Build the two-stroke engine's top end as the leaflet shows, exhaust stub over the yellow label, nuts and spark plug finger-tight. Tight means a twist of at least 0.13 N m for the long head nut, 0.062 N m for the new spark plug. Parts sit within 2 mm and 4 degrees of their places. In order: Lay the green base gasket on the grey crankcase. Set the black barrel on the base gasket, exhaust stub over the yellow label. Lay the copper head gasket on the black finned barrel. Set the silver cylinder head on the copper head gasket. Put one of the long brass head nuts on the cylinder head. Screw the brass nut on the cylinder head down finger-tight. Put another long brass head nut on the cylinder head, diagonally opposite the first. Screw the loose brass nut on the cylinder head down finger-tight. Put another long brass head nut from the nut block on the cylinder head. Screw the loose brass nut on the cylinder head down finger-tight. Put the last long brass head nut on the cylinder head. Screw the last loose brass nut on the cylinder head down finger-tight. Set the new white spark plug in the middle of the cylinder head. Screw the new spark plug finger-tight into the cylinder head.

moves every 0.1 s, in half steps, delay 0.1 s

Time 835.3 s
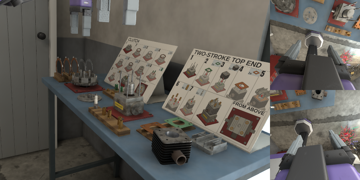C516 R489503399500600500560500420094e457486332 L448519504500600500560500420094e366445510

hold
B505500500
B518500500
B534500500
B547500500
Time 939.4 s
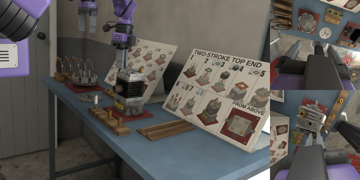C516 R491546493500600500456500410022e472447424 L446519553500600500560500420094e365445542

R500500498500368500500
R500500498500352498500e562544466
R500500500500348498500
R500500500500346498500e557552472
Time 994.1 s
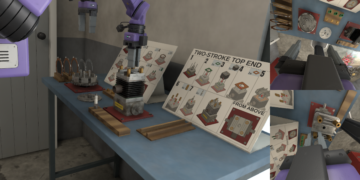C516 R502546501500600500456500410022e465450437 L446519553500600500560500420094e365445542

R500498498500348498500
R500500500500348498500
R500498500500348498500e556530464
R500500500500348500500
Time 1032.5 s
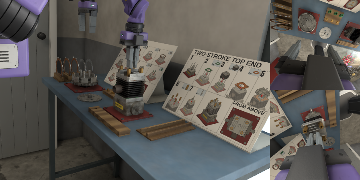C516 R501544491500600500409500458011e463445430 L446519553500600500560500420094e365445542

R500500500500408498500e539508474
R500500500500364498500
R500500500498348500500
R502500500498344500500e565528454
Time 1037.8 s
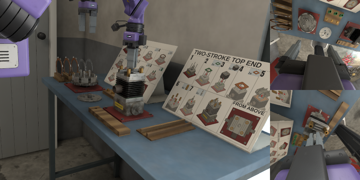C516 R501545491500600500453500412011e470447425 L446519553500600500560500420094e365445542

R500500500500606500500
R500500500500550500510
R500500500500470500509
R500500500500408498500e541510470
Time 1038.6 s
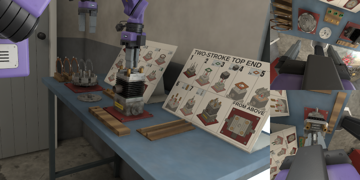C516 R500545491500600500448500414020e470447426 L446519553500600500560500420094e365445542

R500500500500342498500e565538458
R500500500500342498500
R500500500500342498500e558546462
R500498500500344500500
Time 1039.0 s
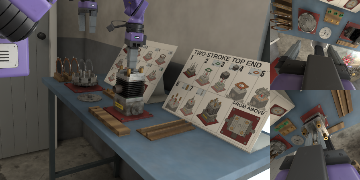C516 R500545491500600500535500406020e480452419 L446519553500600500560500420094e365445542

R500500500500344500500e551552469
R502500500500344498500
R502500498500344498500e543554474
R500500500500344498500
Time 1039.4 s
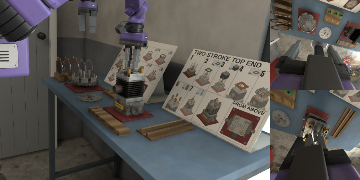C516 R500545491500600500595501469020e488460413 L446519553500600500560500420094e365445542

R500500498498344498500e536554482
R500500500500342498500
R500500500500342500500
R500500500500342500500e525552489
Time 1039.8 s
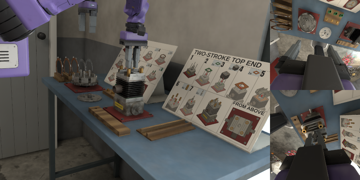C516 R501545491500600500584500554020e494469410 L446519553500600500560500420094e365445542

R500500500500344500500
R500500500500344498500e521552490
R500500500500344498500
R500500500500342498500e517548494
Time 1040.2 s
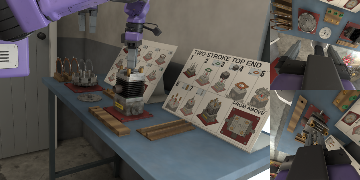C516 R501545491500600500510500600020e498477408 L446519553500600500560500420094e365445542

R498500500500342500500
R500502500500352500500e513546493
R500502498500394500500
R500500498500450500480
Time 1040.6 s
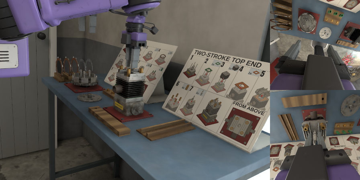C516 R501545491500600500429500570020e501484407 L446519553500600500560500420094e365445542

R500500500500528500500
R500500500500592500500e494476501
R500500500500636500500
R500500500500652500500e487458505
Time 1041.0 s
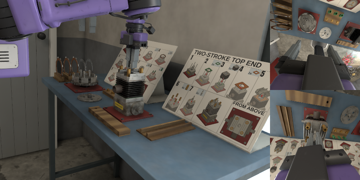C516 R501545491500600500426500567011e501485407 L446519553500600500560500420094e365445542

R500500500500656500500
R500500500500656500500e483454506
R500500500500658500500
R500500500500658502500e479452510
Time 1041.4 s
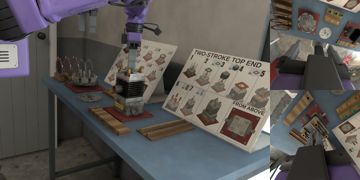C516 R501545491500600500504500600011e498477408 L446519553500600500560500420094e365445542

R500500500500658502500
R500500500500658502500e474452513
R500500500500658500500
R500500500500658500500e468452517
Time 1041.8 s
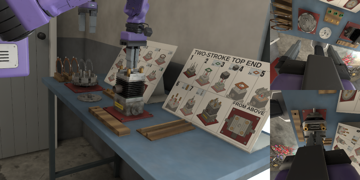C516 R501545491500600500581500559011e495469410 L446519553500600500560500420094e365445542

R500500500500656500500
R500500500500656502500
R500500500500656502500e457450528
R500500500500658502500
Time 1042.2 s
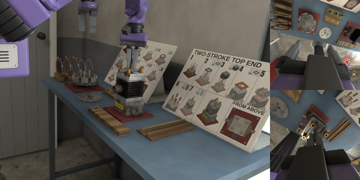C516 R501545491500600500597500474011e489461413 L446519553500600500560500420094e365445542

R500500500500658500500e451454531
R500500500500658500500
R500500500500658500500
R500500500500658502500e442464540
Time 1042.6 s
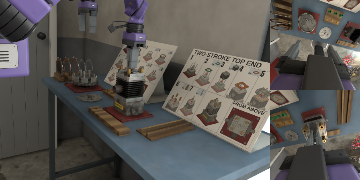C516 R501545491500600500540500408011e481453418 L446519553500600500560500420094e365445542

R500500500500656500500
R500500500500656500500e441474542
R500500500500656500500
R500500500500650500500
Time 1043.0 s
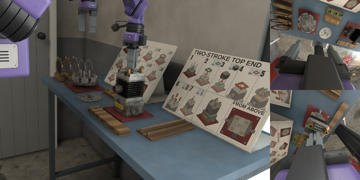C516 R501545491500600500453500412011e471447425 L446519553500600500560500420094e365445542

R500500500500608500500
hold
hold
hold
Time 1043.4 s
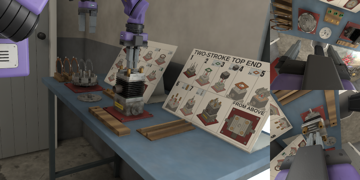C516 R501545491500600501408500461011e463445431 L446519553500600500560500420094e365445542

hold
hold
R500500500498450500510e522504484
R500500500498402498509
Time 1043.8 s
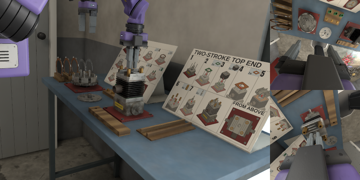C516 R501545491500600501408500462016e462445431 L446519553500600500560500420094e365445542

R500500500500360498500e559516456
R502500500500348500500
R500498498500344500500
R502498500500344500500e565534454
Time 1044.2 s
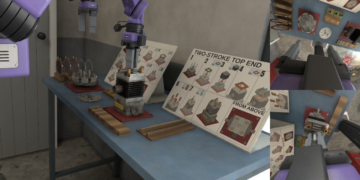C516 R501545491500600500458500409020e470447426 L446519553500600500560500420094e365445542

R500500500500342500500
R500500500500342500500
R500500500500344498500e556544462
R500500500500344498500
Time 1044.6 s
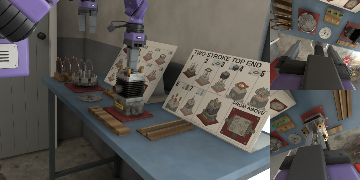C516 R501545491500600500545500411020e480453419 L446519553500600500560500420094e365445542

R500500500500344498500
R500500500500342500500e547554473
R500500500500342500500
R500500500500344500500e541556476
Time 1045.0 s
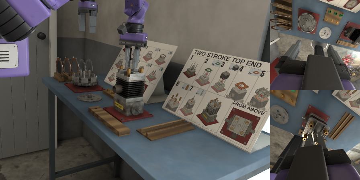C516 R500545491500600500598500480020e488460413 L446519553500600500560500420094e365445542

R502500498500344498500
R500500498500344498500e532552483
R500500500500344498500
R500500500500344500500e525554489
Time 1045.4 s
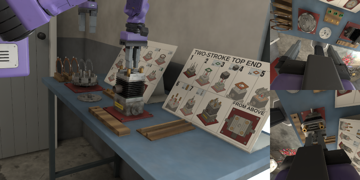C516 R501545491500600500577500563020e495469410 L446519553500600500560500420094e365445542

R500500500500342500500
R500500500500342498500e521552492
R500500500500342498500
R500500500500344498500e517548496
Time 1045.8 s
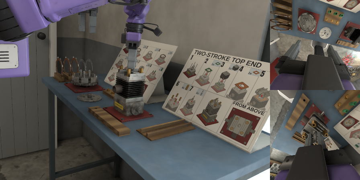C516 R501545491500600500499500600020e498477408 L446519553500600500560500420094e365445542

R500500500500344500500
R500500500500352500500e512546497
R500500500500392500500
R500502500500448500480
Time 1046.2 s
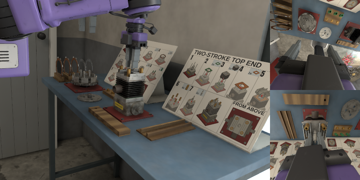C516 R501545491500600500423500564020e501485407 L446519553500600500560500420094e365445542

R498500500500524500500
R500500498500586500500e494476499
R500500498500624500500
R498500500500640500500
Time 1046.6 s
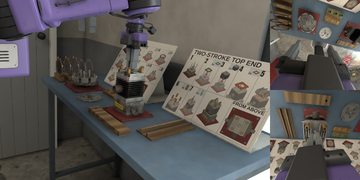C516 R501545491500600500431500573010e501485407 L446519553500600500560500420094e365445542

R498500500500644500500e487460505
R498500500500646502500
R498500500500646502500
R498500500500646502500e481456506
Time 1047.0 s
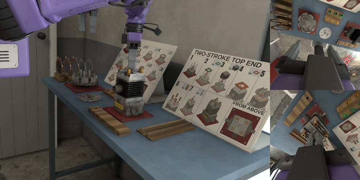C516 R501545491500600500506500600010e499479408 L446519553500600500560500420094e365445542

R498500500500644500500
R500500500500644500500e479458510
R500500500500644500500
R500500500500646500500
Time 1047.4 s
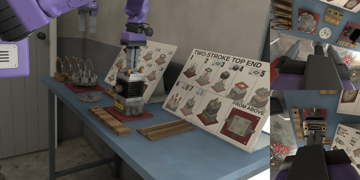C516 R501545491500600500577500563010e496471409 L446519552500600500560500420094e365445542

R500500500500646500500e470454517
R500500502500646500500
R500500502500644500500
R500500502500644500500e462454522
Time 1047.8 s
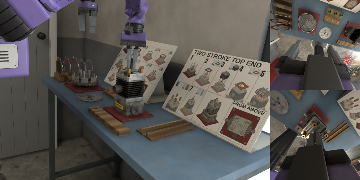C516 R501545491500600500599500485010e491463412 L446519552500600500560500420094e365445542

R500500502500644500500
R500500500500646500500
R500500500500646500500e453458529
R500500500500646500500
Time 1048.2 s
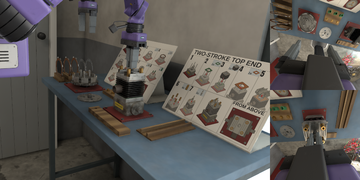C516 R500545491500600500556500417010e484456416 L446519552500600500560500420094e365445542

R500500500500644500500
R500500500500644500500e446468537
R500500500500644500500
R502500500500642500500
